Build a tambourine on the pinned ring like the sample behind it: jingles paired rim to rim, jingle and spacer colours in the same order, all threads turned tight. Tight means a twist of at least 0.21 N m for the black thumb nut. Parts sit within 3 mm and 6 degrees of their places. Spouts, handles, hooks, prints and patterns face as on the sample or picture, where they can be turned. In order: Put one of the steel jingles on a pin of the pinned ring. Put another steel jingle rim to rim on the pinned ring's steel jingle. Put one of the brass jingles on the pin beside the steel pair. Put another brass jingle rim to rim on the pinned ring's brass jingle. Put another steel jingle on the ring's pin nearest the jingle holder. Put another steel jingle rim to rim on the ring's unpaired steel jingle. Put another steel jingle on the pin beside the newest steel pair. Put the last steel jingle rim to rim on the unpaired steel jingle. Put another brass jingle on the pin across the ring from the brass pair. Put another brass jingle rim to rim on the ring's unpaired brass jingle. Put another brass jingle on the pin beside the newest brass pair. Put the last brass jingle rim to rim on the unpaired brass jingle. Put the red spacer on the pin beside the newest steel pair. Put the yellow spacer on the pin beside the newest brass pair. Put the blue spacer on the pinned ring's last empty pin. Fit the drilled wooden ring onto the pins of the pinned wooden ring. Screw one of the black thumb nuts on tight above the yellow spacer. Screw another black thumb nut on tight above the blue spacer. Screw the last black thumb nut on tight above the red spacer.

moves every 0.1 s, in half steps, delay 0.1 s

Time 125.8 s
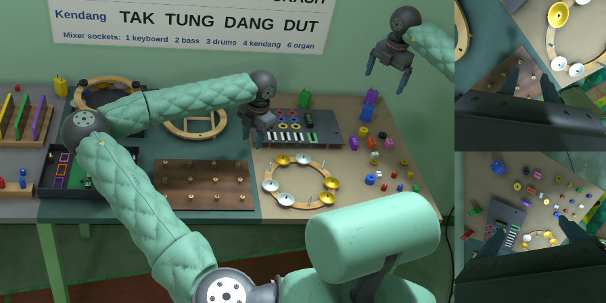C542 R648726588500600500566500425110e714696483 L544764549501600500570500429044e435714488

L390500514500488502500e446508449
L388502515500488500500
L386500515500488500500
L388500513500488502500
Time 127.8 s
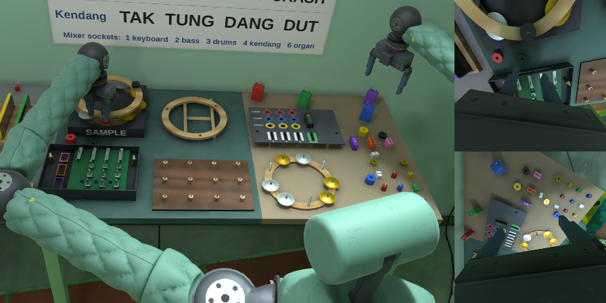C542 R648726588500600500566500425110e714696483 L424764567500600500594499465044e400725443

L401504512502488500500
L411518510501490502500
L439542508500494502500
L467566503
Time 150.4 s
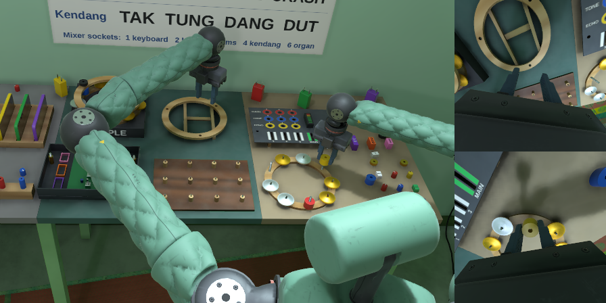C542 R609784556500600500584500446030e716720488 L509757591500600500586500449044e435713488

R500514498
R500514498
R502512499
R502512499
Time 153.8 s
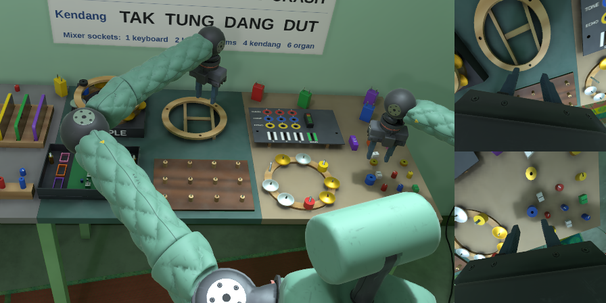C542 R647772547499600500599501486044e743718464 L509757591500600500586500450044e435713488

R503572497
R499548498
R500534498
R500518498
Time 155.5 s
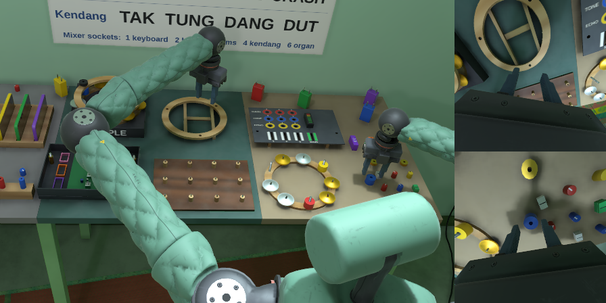C542 R648787547499600500599501486044e744725464 L509757591500600500586500449044e435713488

R502534499
R502528499
R500518498
R500508498
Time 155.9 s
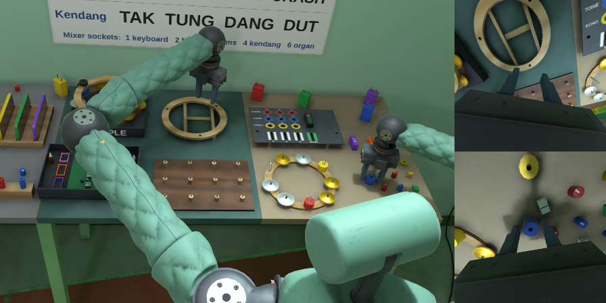C542 R648793547499600500599501486044e744728465 L510757591500600500586500449044e435713488

R500504498
hold
R500500498500500500480
hold
hold
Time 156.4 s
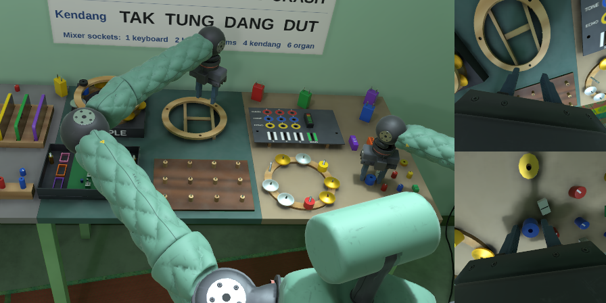C542 R648794547499600500599501486042e744729465 L509757591500600500586500449044e435713488

hold
hold
R500502498500500500492
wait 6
R502486499
R502464499
R500430498e493466504
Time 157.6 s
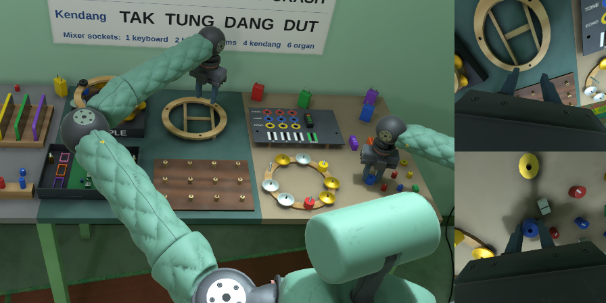C542 R648793547500600500599500486030e744728465 L510757591500600500586500449044e435713488

R501406496
R499396498
R492400498
R473422500
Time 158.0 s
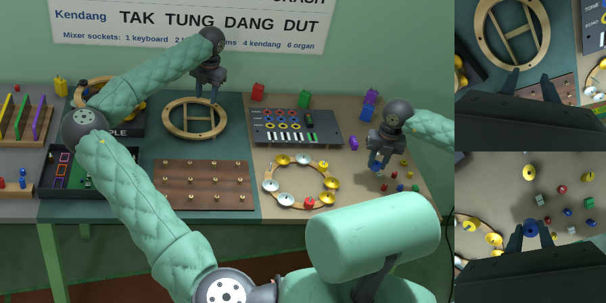C542 R648775547499600500599501486030e744720464 L509757591500600500586500449044e435712488

R451446499500502500500e461470534
R422472500500506500500e446474549
R397490501500506500500
R385500500500506500500
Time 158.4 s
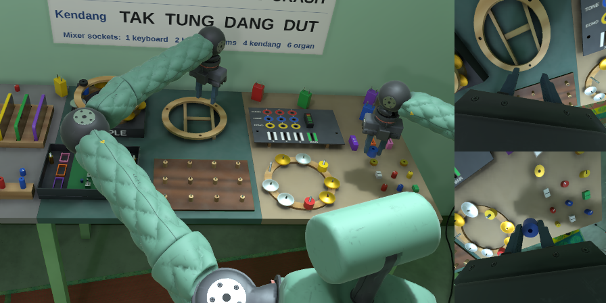C542 R638763547499600500599501484030e738714469 L509757591500600500586500450044e435713488

R387500501500506500500
R387500501502508500500e418494563
R387500501502508500500e414492560
R389500501500506500500e411494557
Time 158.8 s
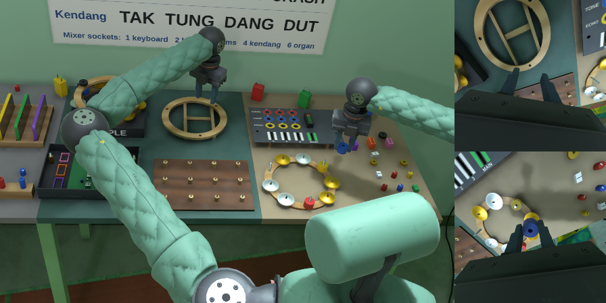C542 R614763548500600500598500479030e722712482 L509757591500600500586500449044e435713488

R387500501500506502500e407496555
R387500501501506502500e406496550
R387500501502506500500e403496547
R391502501500506500500e404502543
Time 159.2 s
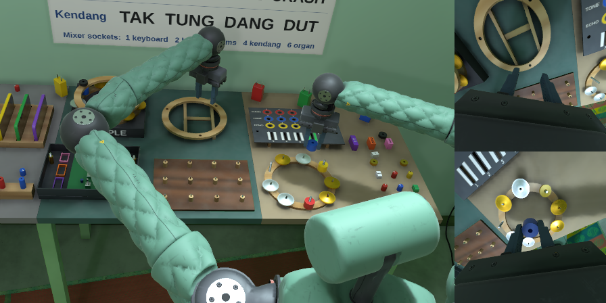C542 R590763549500600500597500475030e704709493 L509757591500600500586500449044e435713488

R397506501500506500500e407504538
R418524500500506502500
R443542499
R471562500502502500500
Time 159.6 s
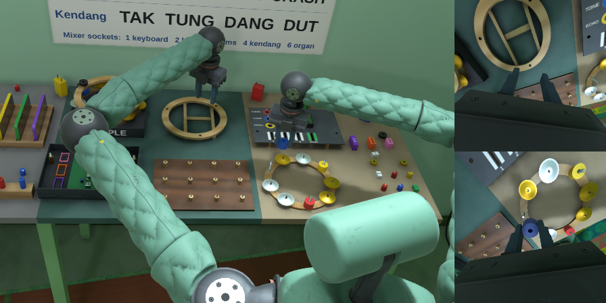C542 R569764549500600500596500471030e685709500 L509757591500600500586500449044e435712488

R490570500
R500558498
R501538496
R500518498
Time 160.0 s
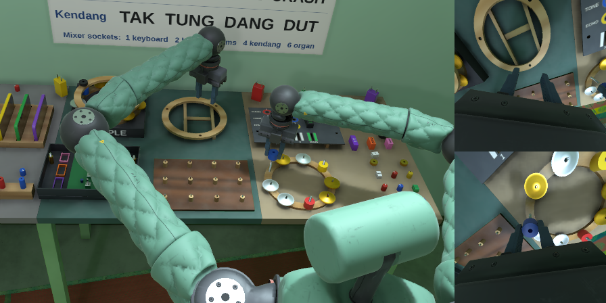C542 R565777550500600500595500470030e682716503 L509757591500600500586500449044e435712488

R500510498
R502502499
hold
hold
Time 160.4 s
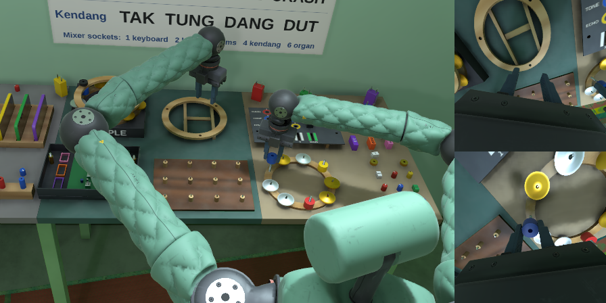C542 R565780550500600500595500470030e682717503 L509757591500600500586500450044e435712488

hold
hold
hold
R503498497
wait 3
R502504499
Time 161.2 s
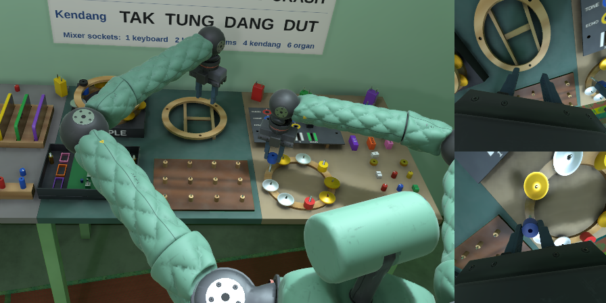C542 R565779550500600500595500470030e682717503 L509757591500600500586500449044e435712488

R502508500
R502510500
R500510498
R500512498
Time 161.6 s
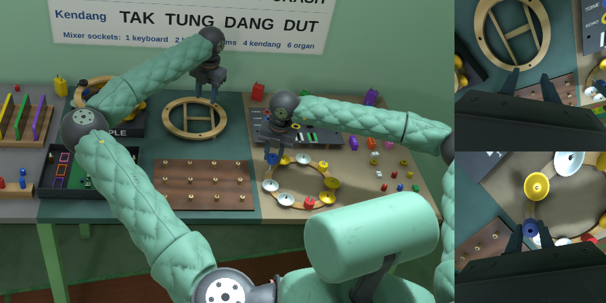C542 R565781550500600500595500470030e682718503 L509757591500600500586500449044e435712488

R500512498
R502512499
R503512497
R503512497
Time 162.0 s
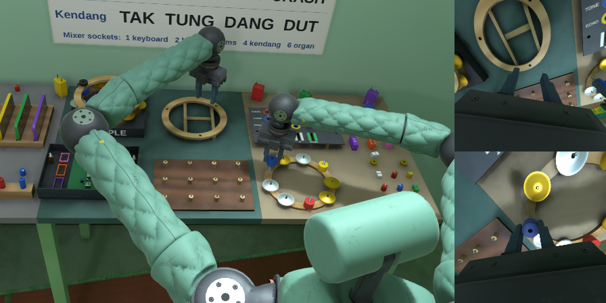C542 R565783550500600500595500470030e682719503 L509757591500600500586500449044e435712488

R500512498
R500512498
R500512498
R502512499
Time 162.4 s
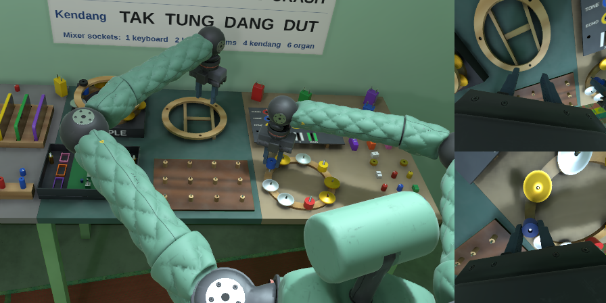C542 R565786550500600500595500470030e682720503 L509757591500600500586500449044e435712488

R502512499
R502510499
R500510498
R501510496e493506503
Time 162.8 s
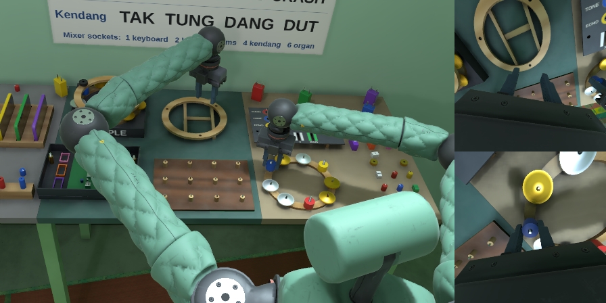C542 R565788550500600500595500470030e682722503 L509757591500600500586500449044e435712488

R501512496e493506503
R502510499e493506503
R502512499
R500508498500500500514
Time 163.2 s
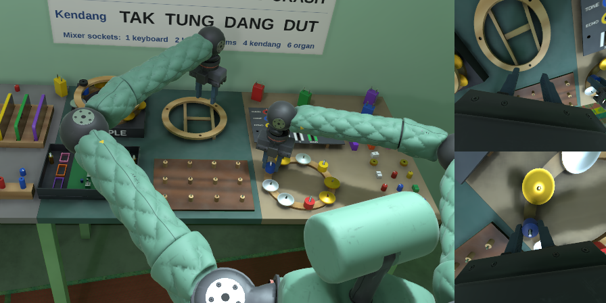C542 R565790550500600500595500470030e682722503 L509757591500600500586500449044e435712488

hold
hold
hold
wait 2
R502484499 L516506502500500500494
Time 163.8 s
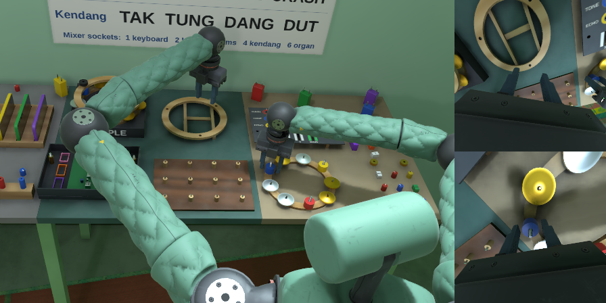C542 R565791550500600500595500470044e682722503 L509757591500600500586500449044e435712488

R502462499 L532514505
R502428499 L555530513
R502408499 L566546517
R508404502500502502500 L556566515e546520539
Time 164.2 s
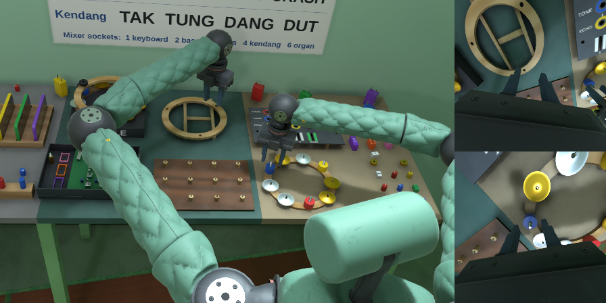C542 R565781550500600500595500470044e682718503 L517762593500600500586500449038e439714491

R519416506500504500500 L535580508
R541440520500508500500 L516578502
R564464535500512500500 L507572497500500500500
R588484547500518500500 L502550499
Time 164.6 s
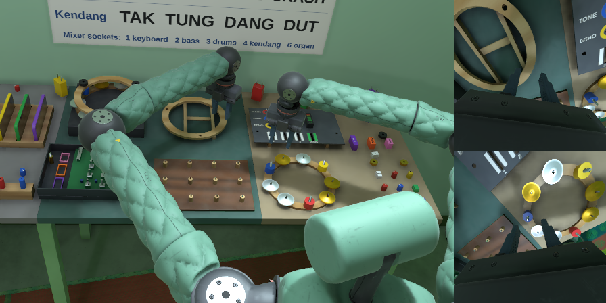C542 R571765553500600500594500466044e685710501 L523777595500600500586500450038e444719496

R600488554500520500500e547498482 L502532499
R604490557500520500500 L502514499
R600490556500520500500 L501506496
R604492557500520500500
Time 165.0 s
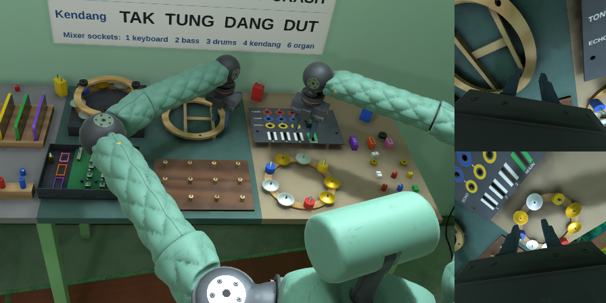C542 R591762565500600500588500453044e696709496 L524783595500600500586500450038e444722496

R600492556500520500500
R602492556500520500500
R600492556502520500500
R602492556502520499500e518504492
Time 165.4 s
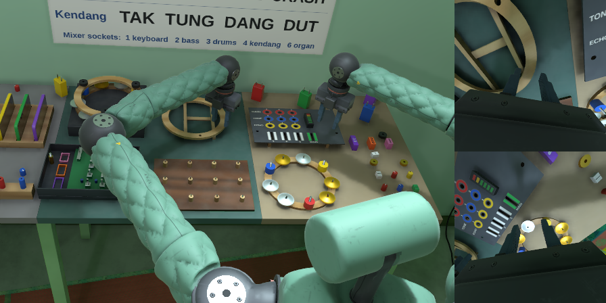C542 R612761577499600500580500441044e705710492 L524784595500600500586500450038e444723496

R602490556500520498500e514500491
R600490556500520500500e507502497
R598492555500520500500
R593492552502520500500
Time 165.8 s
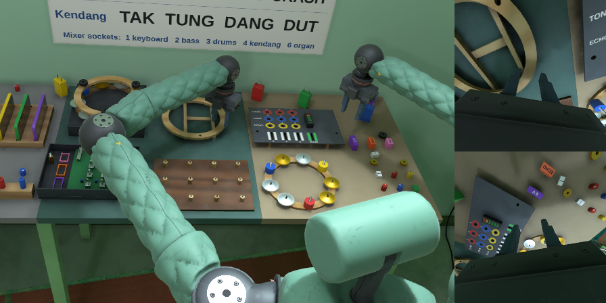C542 R632759589499600500571500430044e710710489 L524784595500600500586500450038e444723496

R580494543502516499500
R557496528500510498500
R535498516500506500500
R515498507
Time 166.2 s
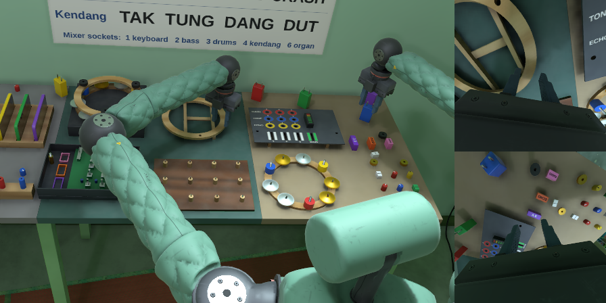C542 R647757598500600500563500423044e712711488 L524784595500600500586500450038e444723496

hold
hold
hold
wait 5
L500510498
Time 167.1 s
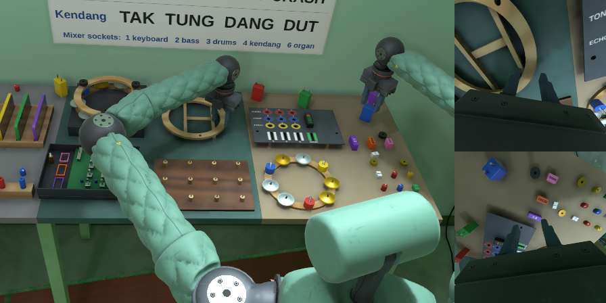C542 R648757598499600500563500422044e712711488 L524784595500600500586500450038e444723496

L500522498
R500502498 L500534498
L500536498e514512511
L500530498
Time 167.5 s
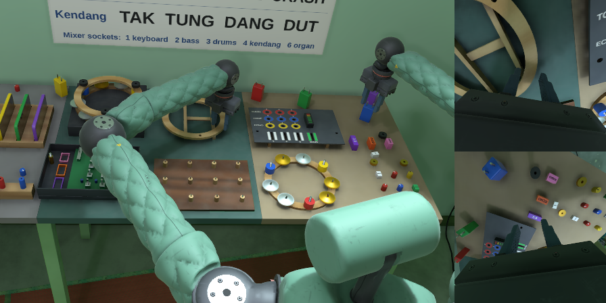C542 R648757599499600500563500422044e712711488 L524789595500600500586500450038e444725496

R501500496 L500518498
L500510498
L500506498
hold
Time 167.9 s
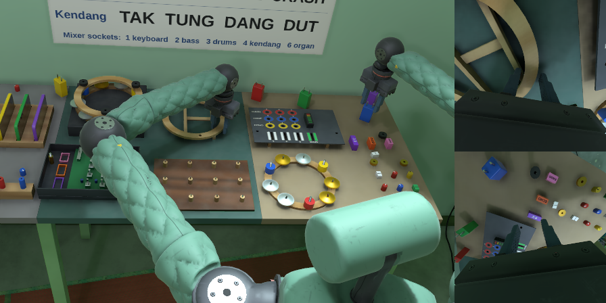C542 R648757598499600500563500422044e712711488 L523792595500600500586500450038e444725497

L500506498500502500462
hold
hold
hold
hold
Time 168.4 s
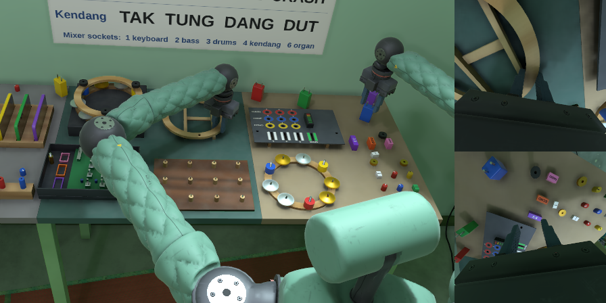C542 R648757598499600500563500422044e712711488 L523792596500600500586500449022e444725497

hold
L505488495
L505468497
L502430499
L501402496e513462505
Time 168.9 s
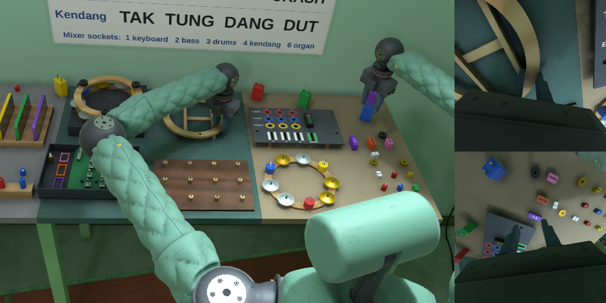C542 R648758599499600500563500422044e712711488 L524789595500600500586500449022e444725497

L506394493e517454506
L513404487
L533434473
L553462457
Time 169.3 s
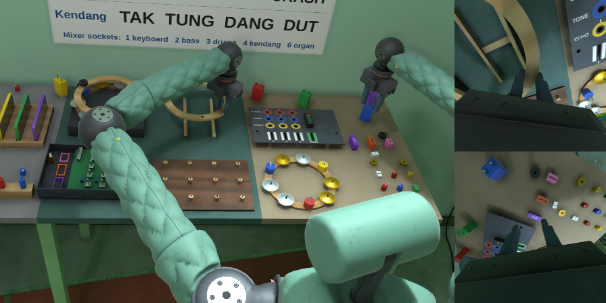C542 R648757598499600500563500422044e712711488 L525769594500600500586500449022e444716496

L574482439500502500500
L586496430e525490516
L593502425500502500500
L591500425
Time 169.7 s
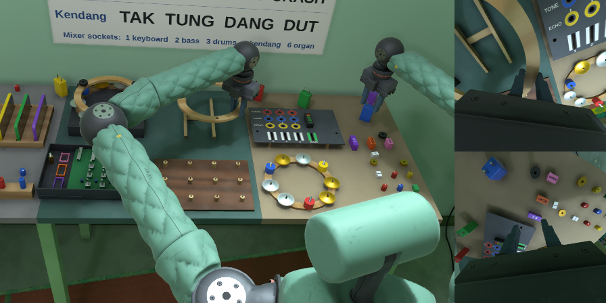C542 R648757598499600500563500422044e712711488 L538764583500600500586500448022e446713496

L589500426500502500500
L591500425500504500500e543492526
L591500427e542490524
L593498425500502500500e549490528
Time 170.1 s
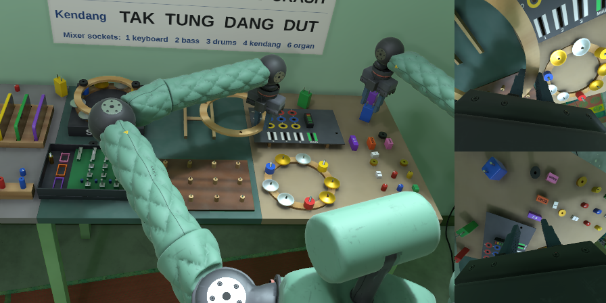C542 R648757598499600500563500422044e712711488 L557764568500600500585500447022e451711499

L591500425500502500500e551494528
L591500425500504500500e555494529
L592502423e561494530
L591500427e565494531
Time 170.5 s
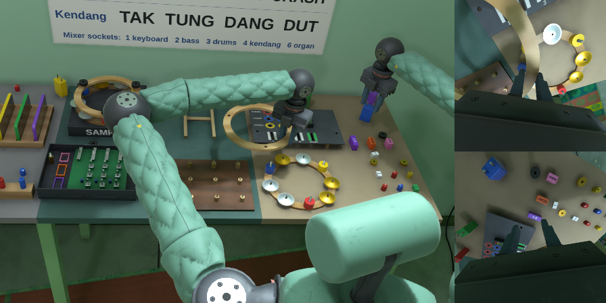C542 R648757598499600500563500422044e712711488 L576764552500600501584500445022e460709504

L588498428500502500500e567492530
L589500426e571494529
L587500428500502500500e572494527
L581504433e572494525
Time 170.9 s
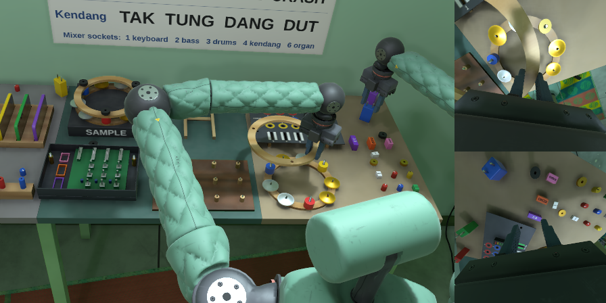C542 R648757598499600500563500422044e712711488 L595764537500600501583500444022e472706509

L564512447500502500500
L544522461
L521528478
L506526491
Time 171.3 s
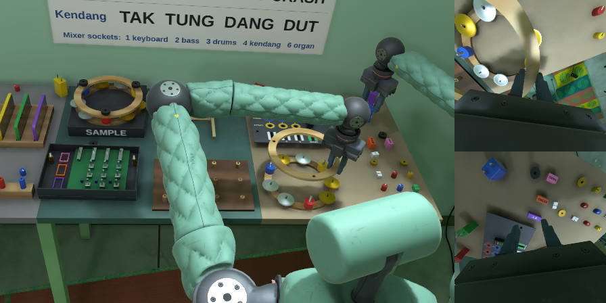C542 R648757598499600500563500422044e712711488 L609766526500600500582501443022e484705513

L500518498
L499510498500502500500
hold
L499502498500500500500
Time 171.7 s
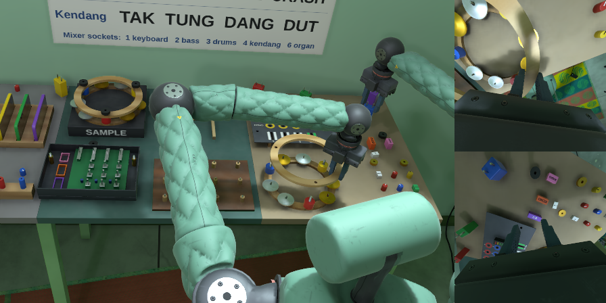C542 R648757598499600500563500422044e712711488 L610770525500600500582500443022e485707514

hold
L498500500
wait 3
L494500499
hold
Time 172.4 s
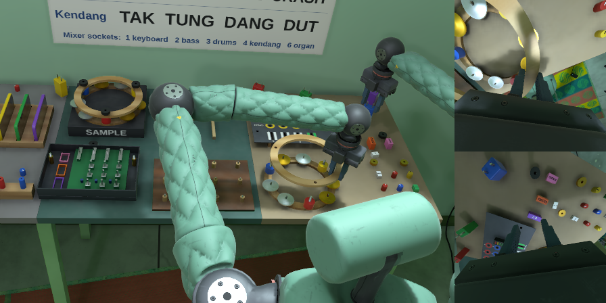C542 R648757598499600500563500422044e712711488 L610770525500600500582500443022e485707514

hold
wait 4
L499514498502498500500
L500528498502496500500
L500544500500496500500e504524507
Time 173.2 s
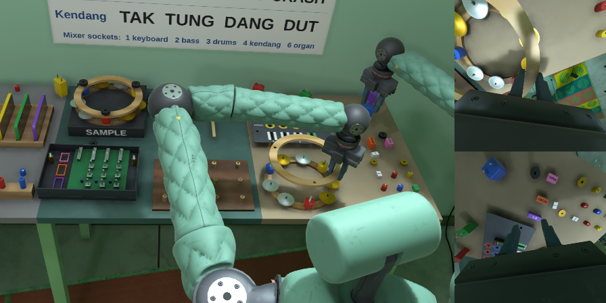C542 R648757598499600500563500422044e712711488 L610771525500600500582500443022e485708514

L498548500500496500500e503526507
L499540498e505522505
L499526498e507514504
L500512498
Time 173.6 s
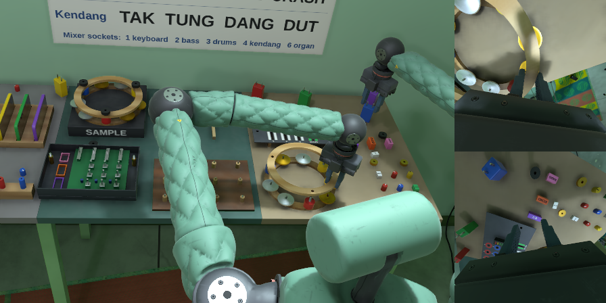C542 R648758598499600500563500422044e712711488 L610780525500600500584500446022e485712515

L499504498
L499504498
hold
hold
